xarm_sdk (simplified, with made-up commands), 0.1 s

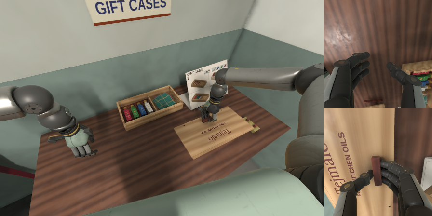R 500 -404 905, -9 0 -100, 98 20 -9, 13, tips 0 -17 144, 23 13 146, 0 13 146, -23 13 146. L 408 263 1011, 0 -1 -100, 100 0 0, 39, tips 0 30 145, 23 -28 147, 0 -27 147, -23 -28 146. Base. Head -12 50. Camera 131 -16 1541, 63 -13 -77, -21 -98 0
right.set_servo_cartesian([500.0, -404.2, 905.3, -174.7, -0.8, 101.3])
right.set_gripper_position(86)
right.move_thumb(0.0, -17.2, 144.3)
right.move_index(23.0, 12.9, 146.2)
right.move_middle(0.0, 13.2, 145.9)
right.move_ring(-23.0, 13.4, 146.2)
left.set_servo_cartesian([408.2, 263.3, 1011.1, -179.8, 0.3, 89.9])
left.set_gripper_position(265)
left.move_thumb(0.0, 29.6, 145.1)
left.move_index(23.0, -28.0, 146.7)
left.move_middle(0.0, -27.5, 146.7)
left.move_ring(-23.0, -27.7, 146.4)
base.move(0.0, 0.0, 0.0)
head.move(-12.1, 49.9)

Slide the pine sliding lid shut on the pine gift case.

right.set_servo_cartesian([500.2, -404.4, 923.4, -172.6, -0.7, 101.3])
right.set_gripper_position(0)
right.move_thumb(0.0, 9.4, 130.2)
right.move_index(23.0, -1.1, 140.9)
right.move_middle(0.0, 0.6, 140.7)
right.move_ring(-23.0, -0.2, 140.8)
left.set_servo_cartesian([408.3, 263.1, 1011.1, -179.8, 0.3, 89.9])
left.set_gripper_position(267)
left.move_thumb(0.0, 29.8, 145.0)
left.move_index(23.0, -27.7, 146.9)
left.move_middle(0.0, -28.0, 146.4)
left.move_ring(-23.0, -27.5, 146.4)
base.move(0.1, -0.2, 0.0)
